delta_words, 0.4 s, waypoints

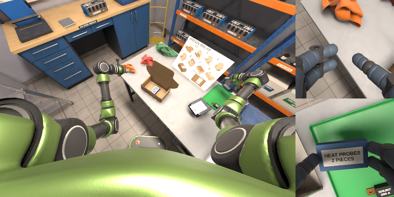R 669 696 458, 15 99 8, 44 0 -90, 64, tips 0 -44 145, 12 38 147, -12 38 147. L -195 618 549, 3 81 58, 100 -4 1, 20, tips 0 19 146, 12 -18 147, -12 -18 147. Base. Camera 798, 0 89 45, 100 0 0

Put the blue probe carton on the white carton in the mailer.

R left 119 up 14 near 86 tipaway 1 ccw 5 tipright 2 close 15t500514499i500488499m500488499 L right 0 tipaway 0t500500500i500500500m500500500 B500500500
